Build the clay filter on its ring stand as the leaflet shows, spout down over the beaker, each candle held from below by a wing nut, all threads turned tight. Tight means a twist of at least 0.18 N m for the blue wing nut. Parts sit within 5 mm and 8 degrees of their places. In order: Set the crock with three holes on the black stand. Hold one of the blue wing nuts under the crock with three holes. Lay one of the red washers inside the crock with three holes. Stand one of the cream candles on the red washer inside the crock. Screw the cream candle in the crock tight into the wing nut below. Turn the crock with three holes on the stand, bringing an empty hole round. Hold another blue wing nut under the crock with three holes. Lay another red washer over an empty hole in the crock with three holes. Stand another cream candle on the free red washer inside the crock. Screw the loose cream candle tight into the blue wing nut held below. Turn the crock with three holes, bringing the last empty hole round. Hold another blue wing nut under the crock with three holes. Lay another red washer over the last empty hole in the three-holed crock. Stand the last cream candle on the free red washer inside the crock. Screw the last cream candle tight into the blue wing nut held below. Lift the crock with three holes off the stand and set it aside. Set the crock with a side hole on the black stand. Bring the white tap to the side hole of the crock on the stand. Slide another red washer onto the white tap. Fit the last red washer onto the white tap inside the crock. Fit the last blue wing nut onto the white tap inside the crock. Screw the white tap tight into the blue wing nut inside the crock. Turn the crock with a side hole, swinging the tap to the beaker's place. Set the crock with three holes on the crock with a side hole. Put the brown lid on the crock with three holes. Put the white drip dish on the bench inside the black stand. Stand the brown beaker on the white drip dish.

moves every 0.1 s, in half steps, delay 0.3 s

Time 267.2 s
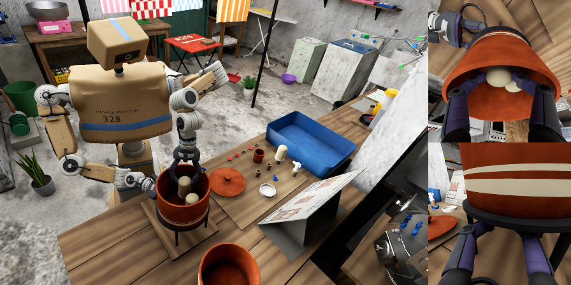C540 R486700388590496456457502410000t500495644i500509646e369689420 L491667386498597475600501493041t500528645i500471646e511592456

L497506503
L497506503
L497506503
hold
hold
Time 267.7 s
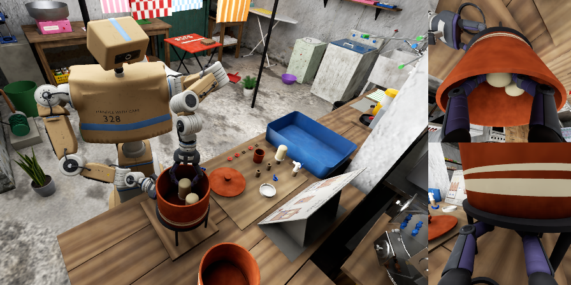C540 R486700388590496456457502410000t500495644i500509646e369689420 L491669386497597475600501493041t500528645i500471646e511593456

hold
L497502503
L497508503
R498494501 L497510503500504500500
L497508503500512500500
L497506503500520500500
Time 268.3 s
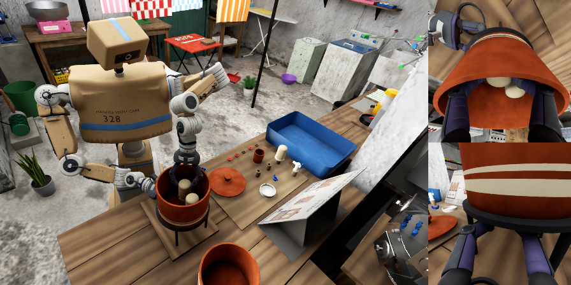C540 R486700388590496457457502410000t500495644i500509646e369689420 L491671386498597474600501493041t500528646i500471646e512594455

Rt500523485i500468481 L497504503502526499500
R498496501t500525483i500465477 L497502503502530499500
R498500501 L497500503500528500500
R497504503 L500500503500518500500
R497506503t500521487i500472484
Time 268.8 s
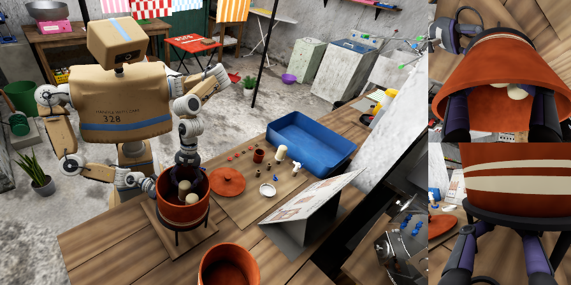C540 R486700388590496456456502410000t500495644i500509646e369689420 L491672386494597475598500479040t500528646i500471646e513595456

R496506501t500515491i500480490 L497498503
R496506501t500516491i500479490
Rt500518489i500475486
Rt500521487i500471483
Rt500523485i500467480
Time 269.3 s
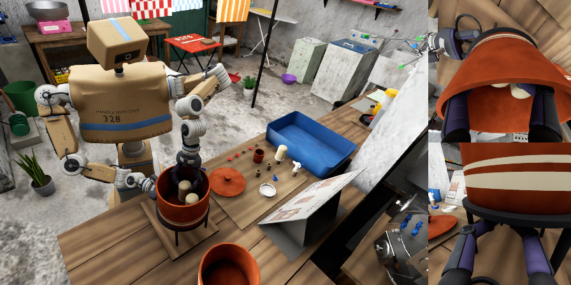C540 R486701388590495456457502410000t500495644i500509646e370689421 L491672386492597476595500468041t500528646i500471646e513595456

Rt500525483i500464477
R496504501 Lt500478493i500533487
R496500501 Lt500492498i500512497
R496496501 Lt500501500i500499500
Lt500503500i500497500
Lt500505500i500496500
R497496503
hold
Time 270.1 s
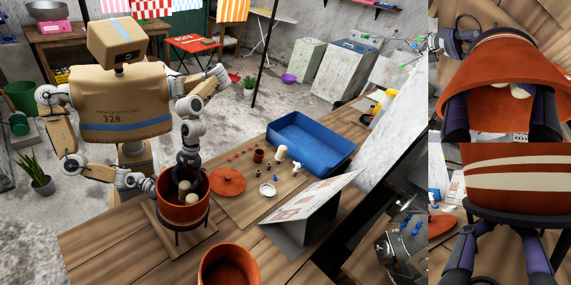C540 R486700388590496456457502410000t500495644i500509646e369689420 L491672386491597476595500468045t500530646i500469646e513595456

Li500498500
Li500497500
hold
R496496501
Li500497500
hold
Li500497500
hold
L494496502503492500500t500499500i500498500
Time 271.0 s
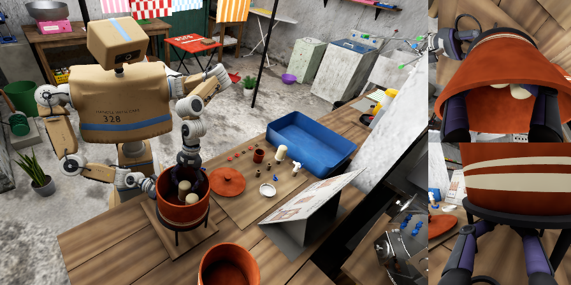C540 R486700388590496457457502410000t500495644i500509646e369689420 L491672386491597476595501469051t500534646i500466646e513595456

L494494502510476499500
L496492501514462498500
L497494500517454499500t500501500i500501500
L497494500520450499500
L496494501522446498500
L496494501520450499500
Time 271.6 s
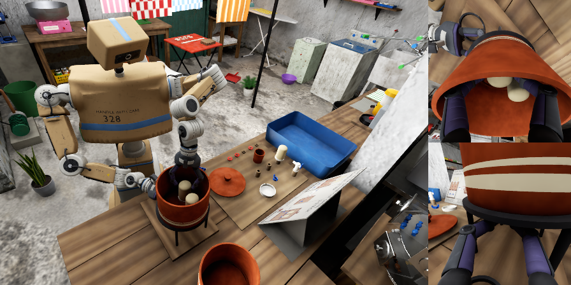C540 R486700389590496457457502410000t500495644i500509646e369689420 L491671386496599484600503492052t500533646i500465646e507595451

L496496501517456499500e427516470
L496496501512470498500
hold
L498498507500496500500
L500498506
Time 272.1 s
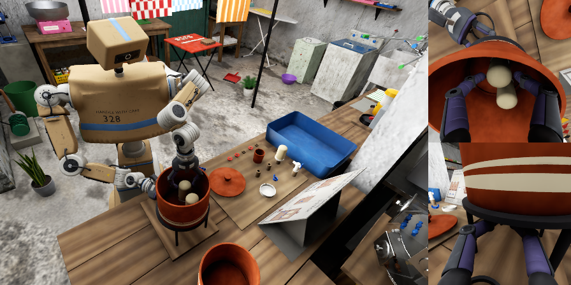C540 R486700388590496457457502410000t500495644i500509646e369689420 L491671386500600500595500532052t500534646i500466646e489598443

hold
hold
L500500506t500496500i500504500
L502500506500506500500
L502500506500544500500i500504500
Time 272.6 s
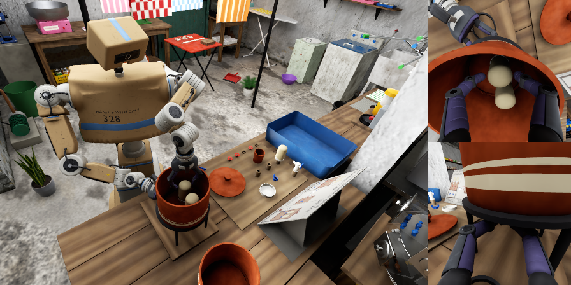C540 R486700388590496457457502410000t500495644i500509646e369689420 L491670386500600500594500534052t500534646i500466646e489598443

L500498506500588500500t500494499i500510499
L498498504500610500500t500487497i500520495
L498496504498604501500t500488497i500518495e501498502
L497496503498570501500t500497499i500504499
L497498503500520500500t500502500i500496500
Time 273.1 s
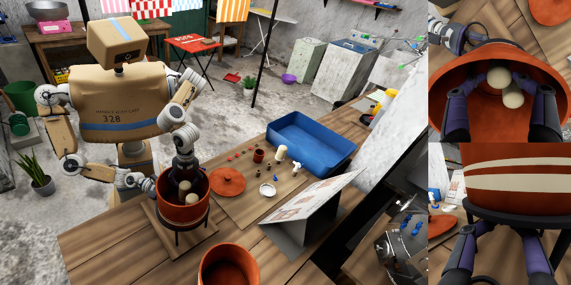C540 R486700388590496457457502410000t500495644i500509646e369689420 L491671386500600500599500484043t500530646i500471646e490596445

L497496503500460500500t500503500
R497496503 L497496503500412500500t500502500
L498498504500390500500e494520487
L497500505500392500500t500498500i500503500e496510493
L497500505500432500500t500494499i500510499
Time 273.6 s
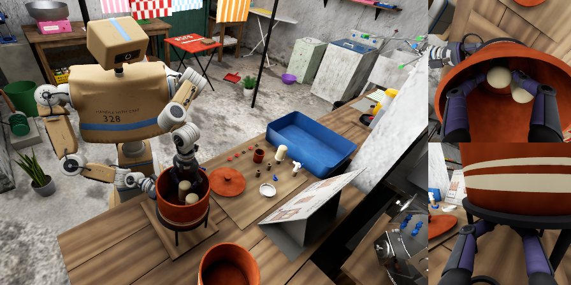C540 R486700388590496456457502410000t500495644i500509646e369689420 L491671386500600500600500494048t500532646i500467646e490598444

L498498504500480500500t500484496i500524494
L500498506500540500500t500482495i500527492
L500498506499588498500t500485496i500522494
L498498504499612498500t500486497i500519495
L498498504500606500500t500491498i500513497e494498500
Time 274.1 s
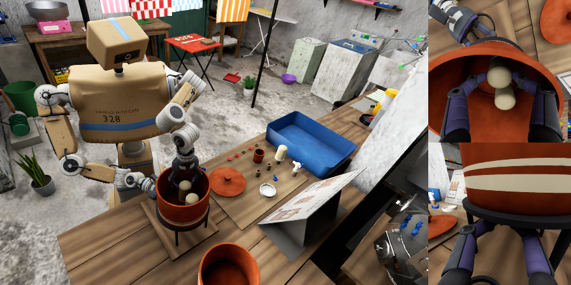C540 R486700388590496457457502410000t500495644i500509646e369689420 L491671386500600500597500523042t500529645i500471646e490598444

L497498503500568500500t500497499i500505499
L497498503500520500500t500501500i500499500
L497498503500460500500t500503500i500497500
L497498503500412500500i500498500
L498498504500390500500e494522487
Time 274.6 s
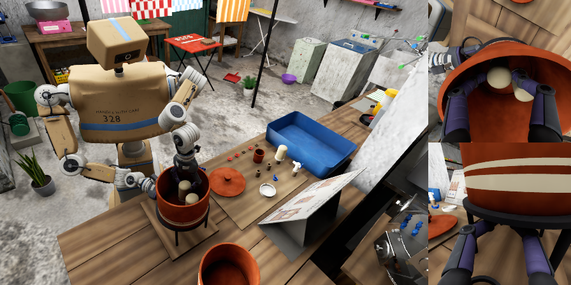C540 R486700389590496456457502410000t500495644i500509646e369689420 L491671386500600500590500456044t500530646i500470646e490596445

L498498504500394500500e494510492
L498498504500430500500t500491499i500513498
L498498504500480500500t500482495i500527492
L500498506500540500500t500475492i500537486
L500498506500588500500t500481494i500529490
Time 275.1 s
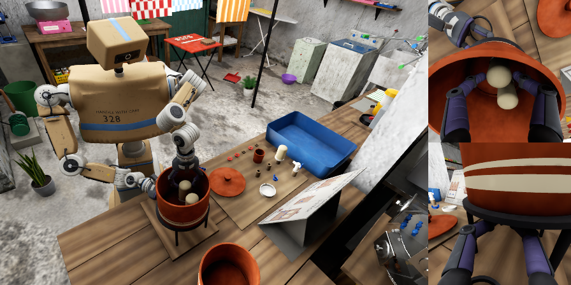C540 R486700389590496457457502410000t500495644i500509646e369689420 L491671386500600500594500533043t500530646i500470646e490598444

L498498504500610500500t500483496i500524493
L498498504500608500500t500489497i500516496e498498501
R497496500 L497498503499568498500t500496499i500506499
L497498503500520500500t500501500i500499500
L498498504500460500500t500503500i500498500
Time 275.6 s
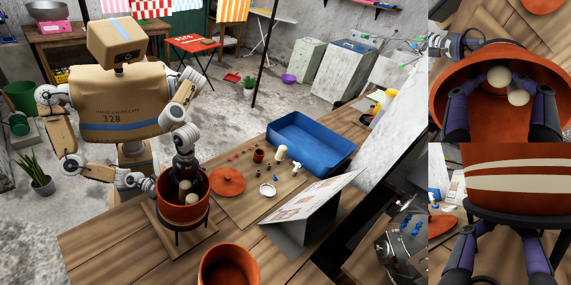C540 R486700389590496456457502410000t500495644i500509646e369689420 L491671387500600500594500465042t500529646i500471646e490595445

L498498504500412500500i500498500
L497498503500390500500
L497498503500394500500e496516493
R497496503 L497500505500430500500t500492499i500513498
L500498506500480500500t500482496i500526493
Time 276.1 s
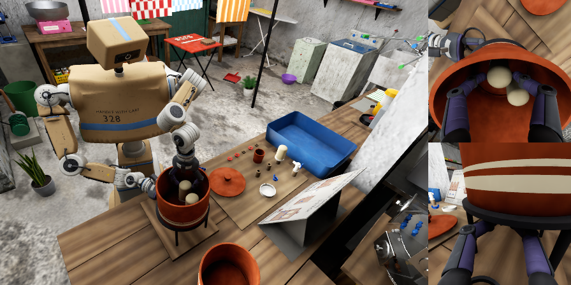C540 R486700388590496457457502410000t500495644i500509646e369689420 L491671386500600500600500504048t500532646i500468646e489599443

L500498506500540500500t500476492i500535486
L498498504499588498500t500481494i500528490
L497498505500612500500t500484496i500523493
L498498504500606500500t500488497i500518495e500496503
R498496501 L497498503500568500500t500490498i500514497
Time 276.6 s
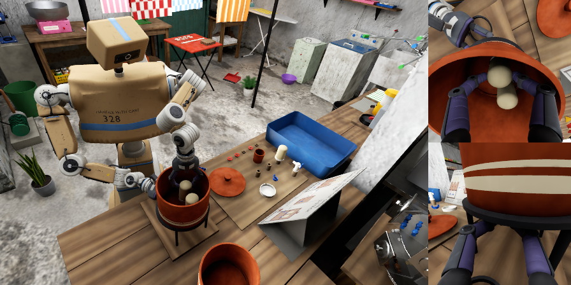C540 R486700388590496457457502410000t500495644i500509646e369689420 L491671386500600500600500504041t500529645i500472646e490597444

L497498503500526500500t500492499i500511498
Lt500493499i500510498
Lt500494499i500509498
Lt500496499i500506499
L497498503498500501500t500498500i500502500
